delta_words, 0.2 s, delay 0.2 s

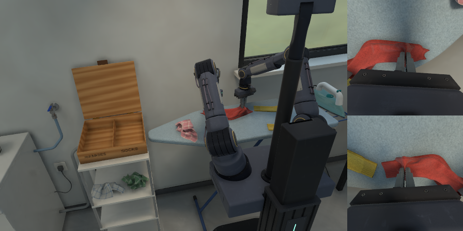R 378 798 1340, 0 100 -1, -91 0 -40, 3. L 190 796 1347, 0 100 0, -89 0 45, 3. Base. Camera 1745, -4 53 85, 100 7 0

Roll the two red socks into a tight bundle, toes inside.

R left 2 down 25 away 23 ccw 2 close 3 L left 4 down 25 away 21 tipaway 0 close 3 B500500500
